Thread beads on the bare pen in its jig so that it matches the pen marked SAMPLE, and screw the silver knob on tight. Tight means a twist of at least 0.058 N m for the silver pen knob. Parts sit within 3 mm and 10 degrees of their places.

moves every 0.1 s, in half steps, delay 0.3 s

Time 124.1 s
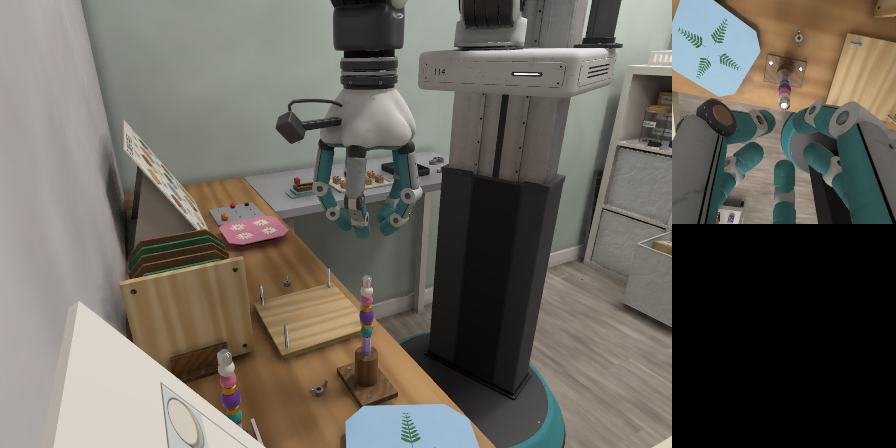C523 R508548366500600499531500595034t500475647i524492647m514520647r486520647l476492647e548428439

hold
hold
hold
hold
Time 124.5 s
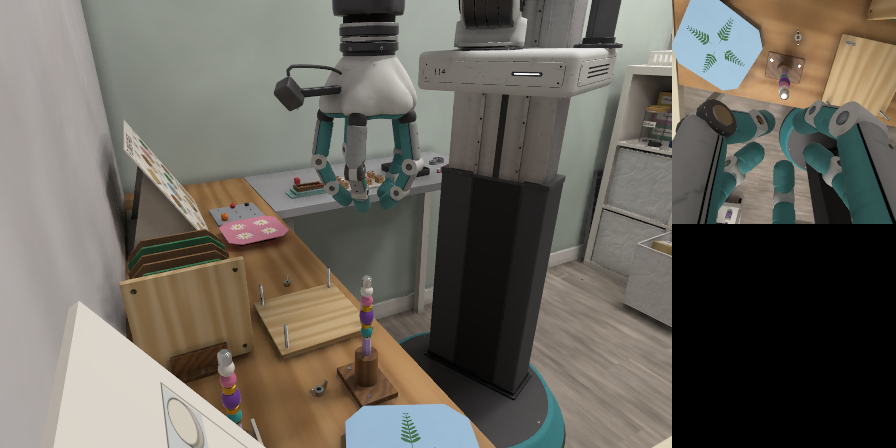C523 R508543366500600500530500595034t500475647i524492647m514520647r485520647l477492647e549425442

hold
hold
hold
hold
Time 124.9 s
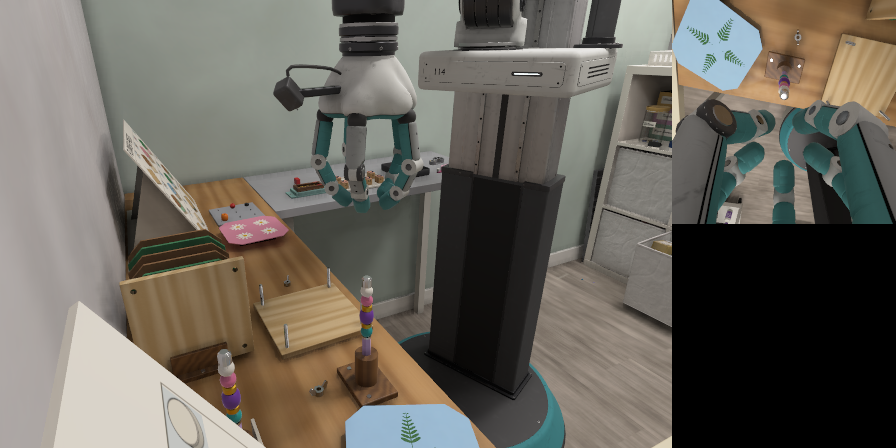C523 R508543366500600500530500595034t500475647i524492647m514520647r485520647l477492647e549425442

hold
hold
hold
hold
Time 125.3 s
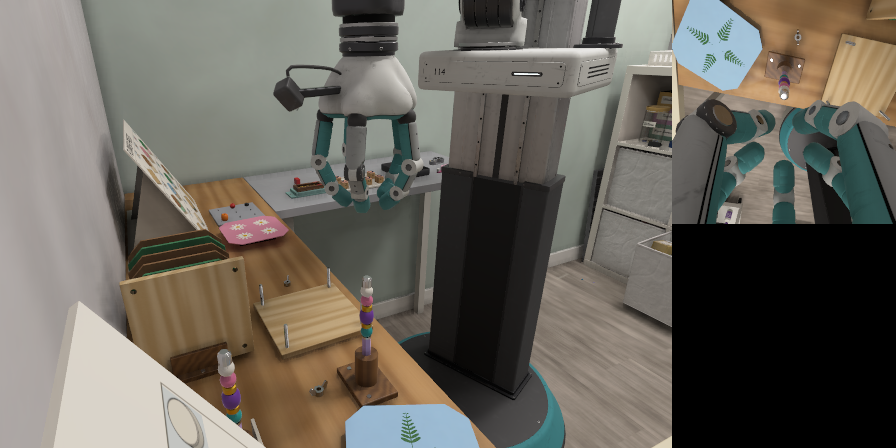C523 R508543366500600500530500595034t500475647i524492647m514520647r485520647l477492647e549425442

hold
hold
hold
hold
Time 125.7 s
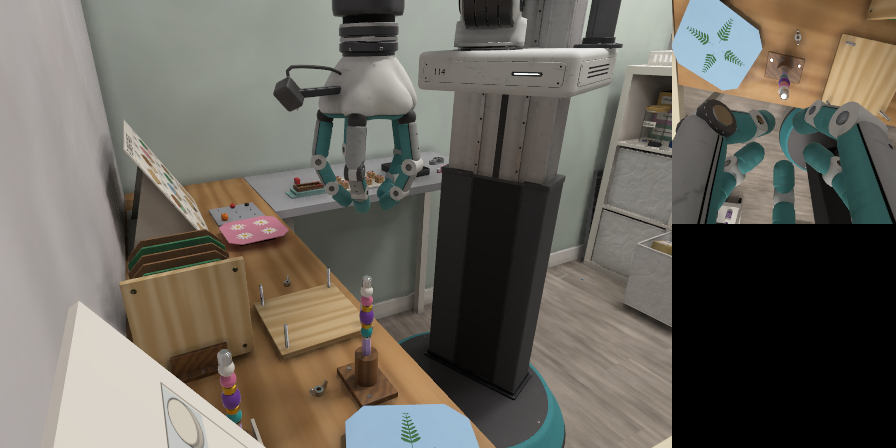C523 R508543366500600500530500595034t500475647i524492647m514520647r485520647l477492647e549425442

done
